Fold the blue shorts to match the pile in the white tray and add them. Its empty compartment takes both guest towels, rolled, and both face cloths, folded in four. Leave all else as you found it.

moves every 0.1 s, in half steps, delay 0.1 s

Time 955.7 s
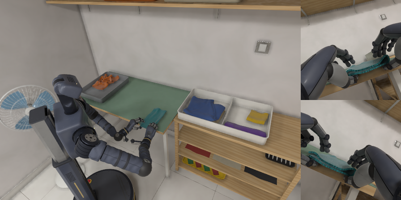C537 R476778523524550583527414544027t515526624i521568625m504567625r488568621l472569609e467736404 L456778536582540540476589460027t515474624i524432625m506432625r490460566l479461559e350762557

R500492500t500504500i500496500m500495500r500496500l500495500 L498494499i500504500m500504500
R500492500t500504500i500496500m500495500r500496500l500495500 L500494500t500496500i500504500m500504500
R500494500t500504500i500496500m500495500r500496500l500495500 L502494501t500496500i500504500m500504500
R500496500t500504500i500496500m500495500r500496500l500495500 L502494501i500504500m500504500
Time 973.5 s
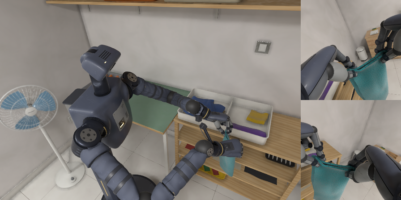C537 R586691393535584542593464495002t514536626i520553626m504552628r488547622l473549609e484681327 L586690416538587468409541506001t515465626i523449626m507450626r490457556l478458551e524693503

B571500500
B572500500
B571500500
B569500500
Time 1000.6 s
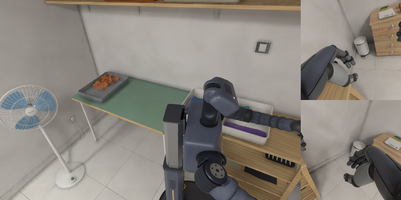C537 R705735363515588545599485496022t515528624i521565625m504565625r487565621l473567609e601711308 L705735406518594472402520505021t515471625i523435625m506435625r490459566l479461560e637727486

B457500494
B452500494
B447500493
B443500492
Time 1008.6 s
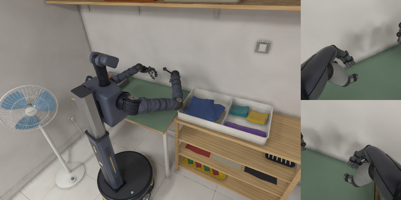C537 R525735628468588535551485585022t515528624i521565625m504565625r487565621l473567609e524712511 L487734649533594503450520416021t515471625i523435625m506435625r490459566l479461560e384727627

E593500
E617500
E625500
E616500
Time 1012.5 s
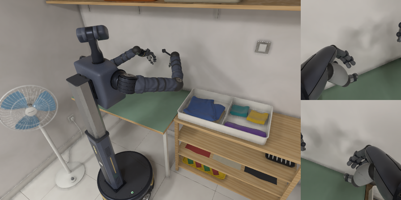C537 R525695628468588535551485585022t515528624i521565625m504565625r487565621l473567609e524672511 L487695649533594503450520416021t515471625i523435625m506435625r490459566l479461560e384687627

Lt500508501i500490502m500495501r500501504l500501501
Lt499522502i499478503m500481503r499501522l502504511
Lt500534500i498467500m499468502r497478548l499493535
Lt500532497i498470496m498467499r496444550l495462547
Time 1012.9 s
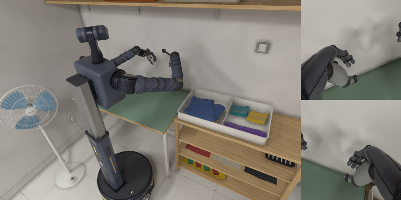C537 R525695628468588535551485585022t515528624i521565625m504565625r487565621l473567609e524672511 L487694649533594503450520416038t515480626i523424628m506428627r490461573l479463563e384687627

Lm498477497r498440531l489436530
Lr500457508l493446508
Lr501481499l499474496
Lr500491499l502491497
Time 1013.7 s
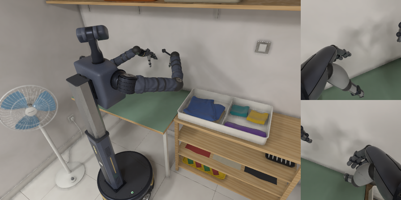C537 R525695628468588535551485585022t515528624i521565625m504565625r487565621l473567609e524672511 L487694649533594503450520416096t515512623i521399626m504394625r487393622l472397603e384687627

L498500500t500497501i500501500m500504500r500503500l500502501
L487510508502498502500t500489502i500509500m500512500r500512500l500509505
L471522518503496504500t500489501m500512500r500512500
L454536528503494504500t500488500i500506498m500512500r500512500
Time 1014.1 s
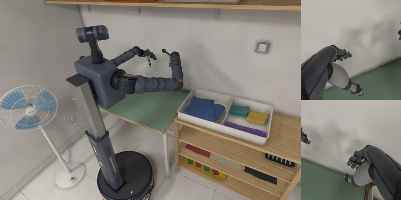C537 R525695628468588535551485585022t515528624i521565625m504565625r487565621l473567609e524672511 L485696650532595504451520415087t515506625i521406627m504402625r487401622l472401605e383687627

L441546537505492507500t500490500i500507499m500512500r500512500l501509503
L435550538507490509500t500489500i500511500m500512500r500512500l501511503
L433550536507490509500t500487500i500513500m500512500r500512500l500510502
L433548532507490509500t500489500i500512500m500512500r500512500l500513500
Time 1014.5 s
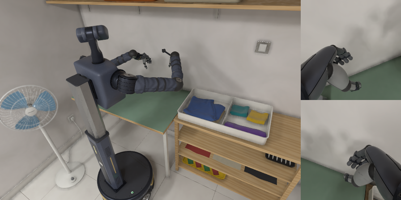C537 R525695628468588535551485585022t515528624i521565625m504565625r487565621l473567609e524672511 L472706658527596510455521413060t515492625i521416626m504417625r487416622l473413609e373690626

L432548529507490509500t500490500i500507500m500510500r500507500l500511500e440500496
L431546531507490509500t500492500i500505500m500505500r500505500l500504500
L430546529505492507500t500497500i500504500m500503500r500503500l500503500
L430544527505490507500t500497500m500501500
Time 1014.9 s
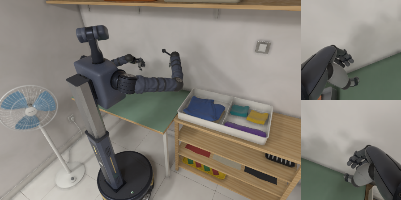C537 R525695628468588535551485585022t515528624i521565625m504565625r487565621l473567609e524672511 L457716665520597516460523411038t515480625i521426625m504428625r487426622l472423609e360690625

L430544527507490509500t500497500i500503500m500502500
L428544525507490509500t500498500i500501500m499500500l500501500
L426546523507488507500m499500500
L425544518507488507500i500499500m500499500e451490488
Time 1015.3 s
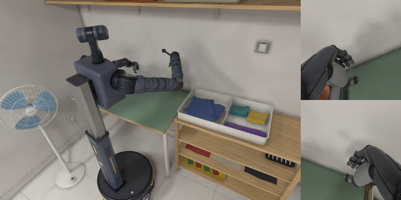C537 R525695628468588535551485585022t515528624i521565625m504565625r487565621l473567609e524672511 L440727672512597523466526409033t515477625i521429625m503429625r487428622l472426609e345690622

L423544516505488507500e451486488
L422544514505488507500e453486486
L420542512507486507500e455486486
L418540509507488509500e456486484
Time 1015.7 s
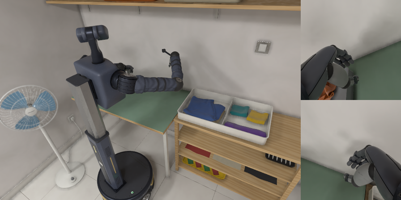C537 R525695628468588535551485585022t515528624i521565625m504565625r487565621l473567609e524671511 L422737675505596528474529408034t515477625i521429625m504428625r487428622l472426609e335687619

L418538507507488509500e458484484
L419536505505488507500
L417534503505488507500
L417530503507488507500
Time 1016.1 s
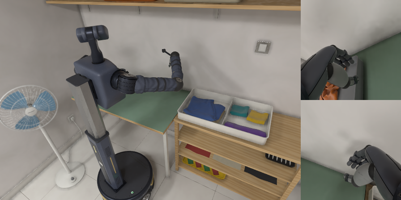C537 R525695628468588535551485585022t515528624i521565625m504565625r487565621l473567609e524671511 L406744677498595532479531407034t515477625i521429625m504428625r487428622l472426609e328684616

L417528501505490505500
L416524497505494505500
L414520493505494505500
L413518489506494503500
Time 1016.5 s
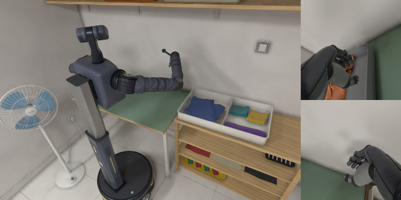C537 R525695628468588535551485585022t515528624i521565625m504565625r487565621l473567609e524671511 L385750677492593536484535408034t515477625i521429625m504428625r487428622l472426609e318675613

L411516486504496503500
L411518484504496503500
L411520484506494503500
L413524487
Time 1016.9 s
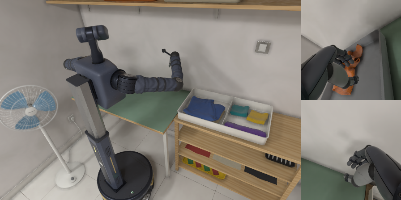C537 R525695628468588535551485585022t515528624i521565625m504565625r487565621l473567609e524671511 L368753674490591539487538408034t515477625i521429625m504428625r487428622l472426609e313667612

L415526489502498502500
L417530487502498502500
L419534487
L435530489
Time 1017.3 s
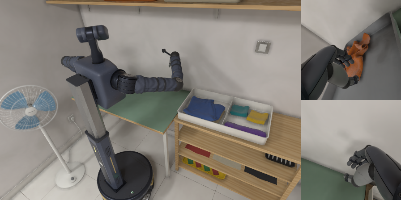C537 R525695628468588535551485585022t515528624i521565625m504565625r487565621l473567609e524671511 L350759672488591541488539409034t515477625i521429625m504428625r487428622l472426609e310660612

L454522494
L476512497
hold
hold
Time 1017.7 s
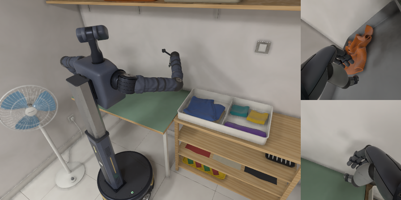C537 R525695628468588535551485585022t515528624i521565625m504565625r487565621l473567609e524671511 L341764671488591541488539409034t515477625i521429625m504428625r487428622l472426609e309660611

hold
L495502507502502498500t500507500i500494500m500494500r500494500l500494500
L490504515504502497500
L487508521509504495500
L485510524511504493500e503522496
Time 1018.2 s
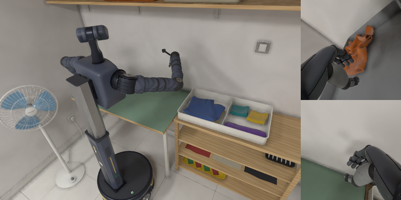C537 R525695628468588535551485585022t515528624i521565625m504565625r487565621l473567609e524671511 L340764672489590542487541410043t515482625i521424626m504424625r487423622l472421609e309661611

L484512526511504493500
L486514528511506493500
L486516526511506493500
L488516527509504495500
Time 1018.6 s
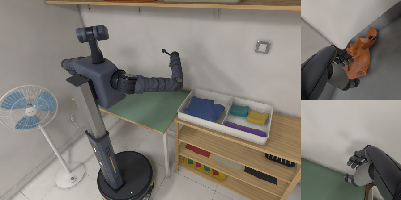C537 R525695628468588535551485585022t515528624i521565625m504565625r487565621l473567609e524672511 L338767678495587550486549414047t515484625i521423625m504422625r487422622l472420609e309666609

L490518527506502497500
L493518525
L495516520
L496512514
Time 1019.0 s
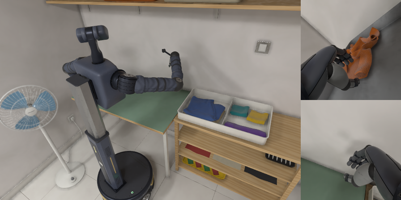C537 R525694628468588535551485585022t515528624i521565625m504565625r487565621l473567609e524672511 L336771685499584554486553416047t515484625i521423625m504422625r487422622l472420609e311675606

hold
hold
hold
L504500503
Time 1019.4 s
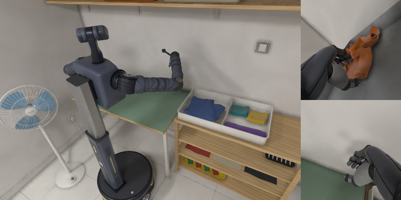C537 R525695628468588535551485585022t515528624i521565625m504565625r487565621l473567609e524672511 L335772686499584554486553416047t515484625i521423625m504422625r487422622l472420609e311676606

L507502507
L509502509
L511502511
L510500513
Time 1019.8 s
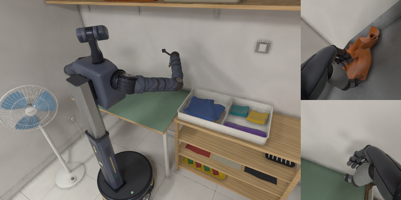C537 R525695628468588535551485585022t515528624i521565625m504565625r487565621l473567609e524672511 L337773688499584554486553416047t515484625i521423625m504422625r487422622l472420609e312677606

L510500513
L508500515
L506502517
L504500517
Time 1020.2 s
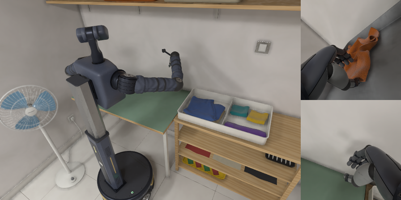C537 R525695628468588535551485585022t515528624i521565625m504565625r487565621l473567609e524672511 L339773691499584554486553416047t515484625i521423625m504422625r487422622l472420609e314680607

L504500517
L502500514
L501500510
hold
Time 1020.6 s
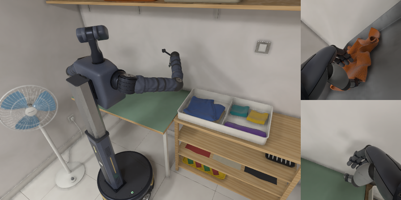C537 R525695628468588535551485585022t515528624i521565625m504565625r487565621l473567609e524672511 L339773694499584554486553416047t515484625i521423625m504422625r487422622l472420609e315681607

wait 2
L500500498t500489500i500509500m500508500r500508500l500508500
L499502496t500487500i500512500m500512500r500512500l500512500
L499504496t500492500i500508500m500509500r500508500l500508500
L499504496t501494498i500503499m500502499r500506500l500506500
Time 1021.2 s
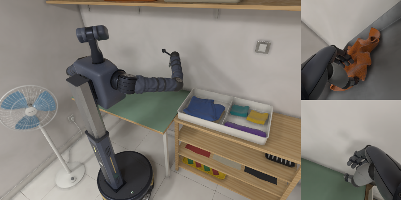C537 R525695628468588535551485585022t515528624i521565625m504565625r487565621l473567609e524672511 L339773694499584554486553416032t515476625i521430626m504429625r487429622l472427609e315681607

Lt500497500i500503500m500503500
Lt500495499i500504500m500502500r500506500l500506500
Lt501490498i500506499m500504500
Lt500501500i500501500m500501500r500501500l501500500
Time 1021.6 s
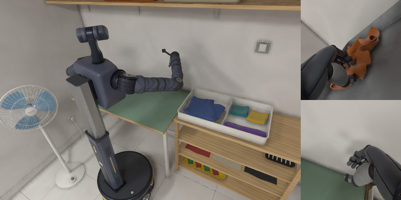C537 R525695628468588535551485585022t515528624i521565625m504565625r487565621l473567609e524672511 L339774694499584554486553416021t515471624i521435625m504434625r487435622l472433609e315681607

Lt500503501i500498500r500498500l500497500
Lr500497500l500497500
Li500499500
hold
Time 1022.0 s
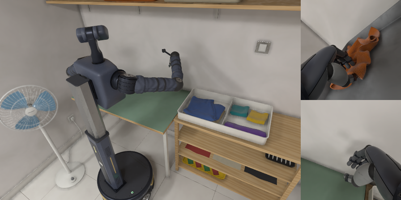C537 R525695628468588535551485585022t515528624i521565625m504565625r487565621l473567609e524672511 L339774694499584554486553416020t515471624i521435625m504435625r487435622l472433609e315681607

Lt500496500i500503500m500504500r500505500l500505500
Lt500495500i500504500m500505500
L498500500t500495500i500504500m500505500r500506500l500506500
L496500499t500495500i500504500m500505500r500506500l500506500
L496500497t500496500i500504500m500505500r500506500l500506500
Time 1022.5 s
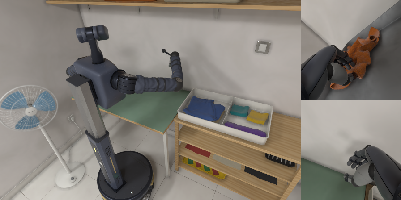C537 R525695628468588535551485585022t515528624i521565625m504565625r487565621l473567609e524672511 L339774694499584554486553416011t515466624i521439625m504440625r487441622l472439609e315681607

L498500498500498502500t500495500i500504500m500505500r500506500l501506500
Lt500495500i500505500m500505500r500506500l501506500
L500500500500500500500t500495500i500505500m500505500r500506500l500506500
Lt500495500i500505500m500505500r500506500l500506500
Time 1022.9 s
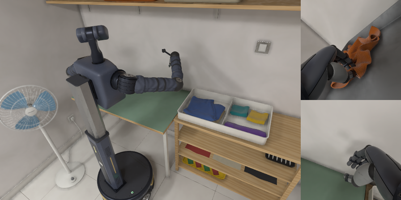C537 R525695628468588535551485585022t515528624i521565625m504565625r487565621l473567609e524672511 L338774693498584554486553416002t515461625i521444625m504445625r487447622l472445610e315681607

L500500500t500493500i500506500m500506500
Lt500492499i500507499m500506499
Lt500496499i500508498
Lt501485496i499510497m501506498
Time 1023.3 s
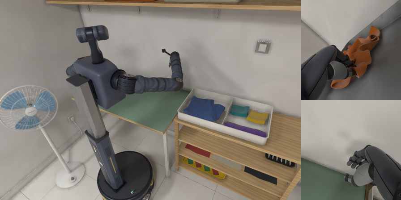C537 R525695628468588535551485585022t515528624i521565625m504565625r487565621l473567609e524672511 L338774694498584554486553416000t515461626i522446627m504449627r487453622l472451610e315681607

Lt501476492i498513495m501508496
Lt502470489i498515494m501509495
hold
hold
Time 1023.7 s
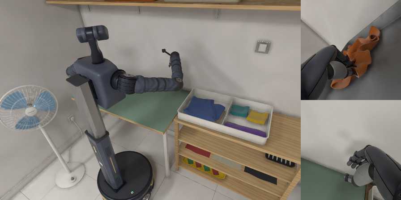C537 R525695628468588535551485585022t515528624i521565625m504565625r487565621l473567609e524672511 L338774694498584554486553416000t515460626i522447626m504451627r487453622l472451610e315681607

hold
R500496498 L500496500
R500486498e500486500 L500486500e502484502
R500472500e500470500 L500470500e502470502
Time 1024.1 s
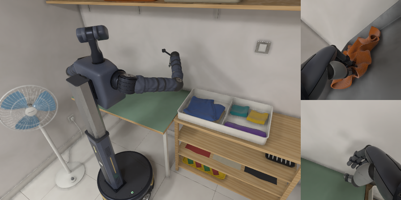C537 R525694628468588535551485585022t515528624i521565625m504565625r487565621l473567609e524672511 L338773694498584553486553416000t516459626i524448626m503451627r487453622l472451610e315681607

R500458500e500460502 L500458500e500458502
R500448498e500456502 L500450498e496450501
R500448500e500454500 L500448500e496450501
R500454500e500456500 L500452500e498452502
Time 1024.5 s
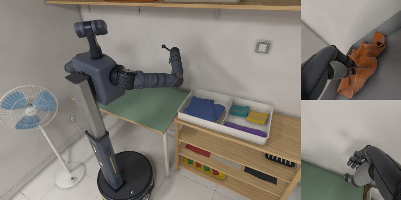C537 R525683628468588535551485585022t515528624i521565625m504565625r487565621l473567609e524661512 L338762694498584554486553416000t516459626i524448626m503451627r487453622l472451610e314670607

R500460500e500458500 L500458500e500458500
R500460500e500458500 L500460500e500460500
R500460500e500460500 L500462498e500462500
R500462498e500462500 L500462500e500462500
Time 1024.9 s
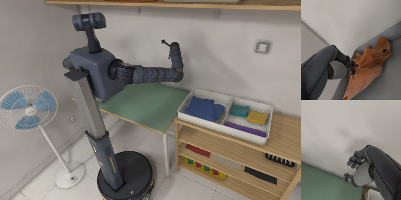C537 R525674628468588535551485585022t515528624i521565625m504565625r487565621l473567609e525652512 L338753694498584554486553416000t516459626i524448626m503451627r487453622l472451610e314661607

R500462498e500462500 L500462500e500462500
R500462500e500462500 L500462500e500462500
R500462500e500462500 L500462500e500462500
R500468500e498466500 L500468500e502468498
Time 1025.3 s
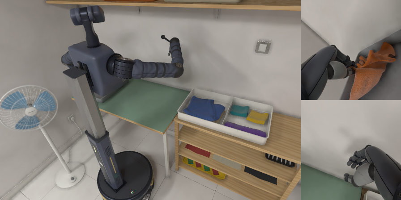C537 R525667628468588535551485585022t515528624i521565625m504565625r487565621l473567609e525646512 L338746694498584554486553416000t516459626i524448626m503451627r487453622l472451610e314654607

R500480500e498474498 L500480498e506480497
L500492498
hold
hold
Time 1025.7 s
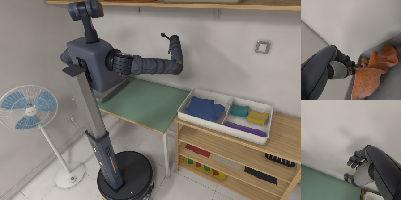C537 R525663628468588535551485585022t515528624i521565625m504565625r487565621l473567609e524640511 L338743693498584553486553416000t516459626i524448626m503451627r487453622l472451610e315650607

R500498500
hold
hold
hold
hold
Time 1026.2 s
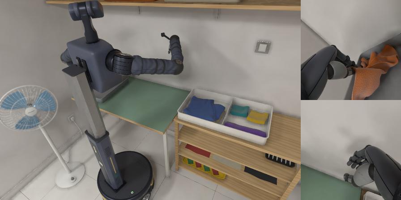C537 R525663628468588535551485585022t515528624i521565625m504565625r487565621l473567609e524640511 L338742694498584554486553416000t516459626i524448626m503451627r487453622l472451610e315650607

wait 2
R501502492502502500500t500496500i500504500m500504500r500504500l500504500 L515490506
R504504484504506503500 L533478512
R507508479504508503500 L548466516498502500500
R507510475504510503500 L558458518
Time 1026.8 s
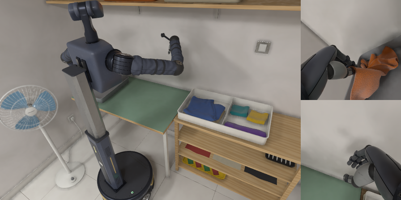C537 R525664626468587537553484583028t515525624i521568625m504568625r487569622l473571609e525642508 L343740695498585553486553416000t516459626i524448626m503451627r487453622l472451610e315648609

R508512471505512505500 L562450520498502500500
R508514471505512505500 L560450520496502497500
R506514471506510503500 L558450518
R506512471506510503500 L556450516498502500500
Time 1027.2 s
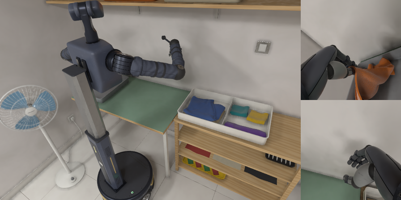C537 R527666621469585542560483578030t515525624i521569625m504569625r487569622l473571609e526645502 L354731699499585552485551415000t516459626i524448626m503451627r487453622l472451610e316644611

R506514471505512505500 L555446513498504500500
R506516469507512505500 L555444513498504498500
R504518466507514505500 L553444511496502497500
R504518466507516505500 L551440511496502497500
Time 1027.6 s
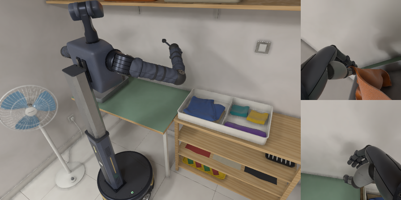C537 R528669615470582549567481572030t515525624i521569625m504569625r487569622l473571609e526650494 L367720702501586551484550415000t516459626i524448626m503451627r487453622l472451610e316640614

R504520466507516505500 L549438510496504499500
R505520464507516505500 L547436510496504499500
R503522464509516505500 L548436506496504497500
R502522466509516505500 L548434504496504497500
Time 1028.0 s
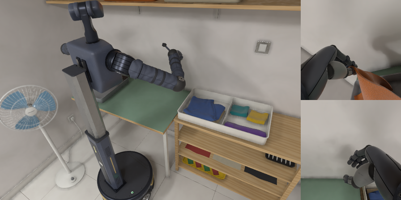C537 R529674607475577558577480561030t515525624i521569625m504569625r487569622l473571609e523657483 L379705704503588548482547414000t516459626i524448626m503451627r487453622l472451610e317634617

R500522468507516505500 L544434500496504499500
R500522470507516505500 L543434498496504499500
R498522471509516505500 L541432497498504498500
R496522471509518505500e476528471 L541428495499506496500
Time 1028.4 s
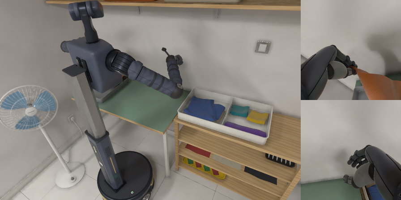C537 R529678601479573565583479551030t515525624i521569625m504569625r487569622l473571609e519662477 L387692704505589545480545413000t516459626i524448626m503451627r487453622l472451610e318631619

R495522473509518507500 L541424493499506496500
R495524473509518507500 L540422491498506498500
R495524475509518505500 L540424489498506498500
R495522477509518505500 L538428487498506498500
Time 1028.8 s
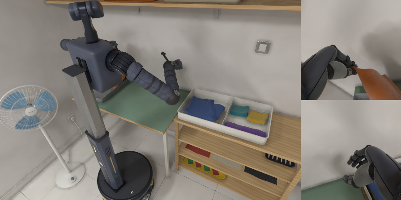C537 R529683595484567572590480538030t515525624i521569625m504569625r487569622l473571609e513669471 L396676703508589544478545413000t516459626i524448626m503451627r487453622l472451610e318627620

R493522479509518505500 L540436485498506498500e511494509
R490520481507518505500 L543442481498506498500
R488520482507518505500 L543454477498506498500
R488518484509518505500 L546464472496508497500
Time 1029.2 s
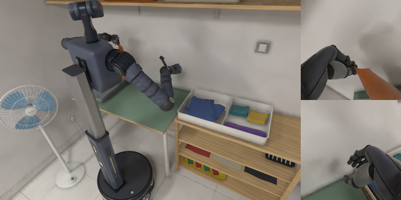C537 R528687591492562578595482524030t515525624i521569625m504569625r487569622l473571609e504676468 L405662699512590543475544414000t516459626i524448626m503451627r487453622l472451610e320626622

R486518486509516505500 L551468468496510497500
R486516486507516505500 L555470465496510499500
R486516486507516505500 L558472461494510499500
R486514486507516505500e462522495 L562474456494510499500
